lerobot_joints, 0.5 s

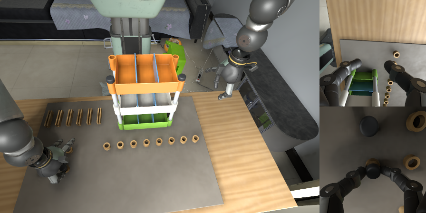R joints 88 28 -126 69 -57 13 -46, 590 -276 800, -6 0 -100, -100 1 6, 22, tips 0 -20 145, 23 103 129, 0 20 147, -23 103 129. L joints 124 66 -131 128 -75 5 -32, 401 337 987, 0 0 -100, 100 -1 0, 38, tips 0 29 145, 23 -103 129, 0 -27 147, -23 -102 129. Torso joints 781. Base. Camera 778 10 1458, -55 14 -82, 12 99 9
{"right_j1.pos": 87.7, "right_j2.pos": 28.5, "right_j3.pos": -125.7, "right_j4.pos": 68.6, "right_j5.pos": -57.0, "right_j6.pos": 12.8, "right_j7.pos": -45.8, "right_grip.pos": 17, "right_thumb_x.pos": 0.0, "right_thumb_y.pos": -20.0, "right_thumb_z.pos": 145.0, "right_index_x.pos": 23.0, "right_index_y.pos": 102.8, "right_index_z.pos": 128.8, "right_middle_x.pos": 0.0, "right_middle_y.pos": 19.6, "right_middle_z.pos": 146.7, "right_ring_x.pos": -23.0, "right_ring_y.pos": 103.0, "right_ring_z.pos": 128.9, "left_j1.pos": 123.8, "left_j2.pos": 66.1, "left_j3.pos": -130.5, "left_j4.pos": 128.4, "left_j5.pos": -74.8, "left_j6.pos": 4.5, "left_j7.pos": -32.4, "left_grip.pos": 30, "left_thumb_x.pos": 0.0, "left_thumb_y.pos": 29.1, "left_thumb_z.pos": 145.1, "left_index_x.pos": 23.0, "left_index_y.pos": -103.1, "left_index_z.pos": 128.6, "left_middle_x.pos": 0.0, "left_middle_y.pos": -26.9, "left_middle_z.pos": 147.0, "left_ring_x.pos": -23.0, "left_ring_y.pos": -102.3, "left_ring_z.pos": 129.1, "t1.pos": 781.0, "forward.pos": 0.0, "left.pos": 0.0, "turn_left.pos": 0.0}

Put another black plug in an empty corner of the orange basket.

{"right_j1.pos": 92.5, "right_j2.pos": 30.9, "right_j3.pos": -124.3, "right_j4.pos": 73.9, "right_j5.pos": -60.9, "right_j6.pos": 13.0, "right_j7.pos": -44.6, "right_grip.pos": 4, "right_thumb_x.pos": 0.0, "right_thumb_y.pos": -8.4, "right_thumb_z.pos": 140.6, "right_index_x.pos": 23.0, "right_index_y.pos": 93.2, "right_index_z.pos": 136.9, "right_middle_x.pos": 0.0, "right_middle_y.pos": 2.2, "right_middle_z.pos": 140.3, "right_ring_x.pos": -23.0, "right_ring_y.pos": 93.3, "right_ring_z.pos": 137.3, "left_j1.pos": 123.8, "left_j2.pos": 66.1, "left_j3.pos": -130.5, "left_j4.pos": 128.4, "left_j5.pos": -74.8, "left_j6.pos": 4.5, "left_j7.pos": -32.4, "left_grip.pos": 30, "left_thumb_x.pos": 0.0, "left_thumb_y.pos": 29.0, "left_thumb_z.pos": 145.2, "left_index_x.pos": 23.0, "left_index_y.pos": -102.4, "left_index_z.pos": 129.0, "left_middle_x.pos": 0.0, "left_middle_y.pos": -27.0, "left_middle_z.pos": 147.0, "left_ring_x.pos": -23.0, "left_ring_y.pos": -102.1, "left_ring_z.pos": 129.4, "t1.pos": 781.1, "forward.pos": 0.0, "left.pos": 0.0, "turn_left.pos": 0.0}
